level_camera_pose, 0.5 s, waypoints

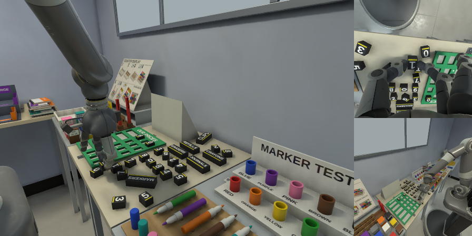R -241 331 598, -5 100 6, -63 -8 77, 22, tips 0 -25 175, 30 111 168, 0 20 178, -30 112 168. Base. Camera 1253, -1 32 95, 100 3 0
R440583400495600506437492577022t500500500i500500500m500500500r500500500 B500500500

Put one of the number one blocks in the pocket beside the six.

R442583430495600506439492579007t500505498i500487508m500491497r500487507
